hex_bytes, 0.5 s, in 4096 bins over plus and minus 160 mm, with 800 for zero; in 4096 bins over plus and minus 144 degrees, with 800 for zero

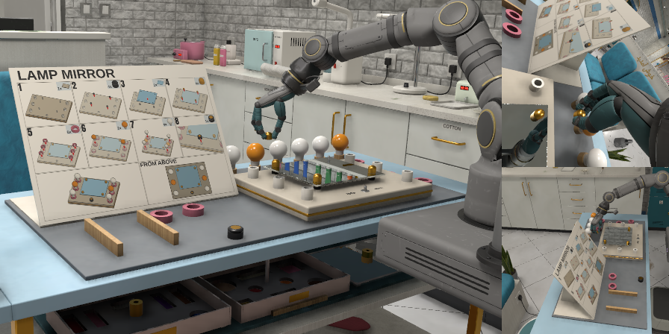R 50 273 1421, 0 100 1, -99 -1 11, 10, tips 13 25 104, 21 47 105, 5 48 105. Base. Camera 1234, 1 24 97, 100 -4 0

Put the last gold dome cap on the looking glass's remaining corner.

5643798637FD7FF9FDFFF7F480D800800800800800800800800800800
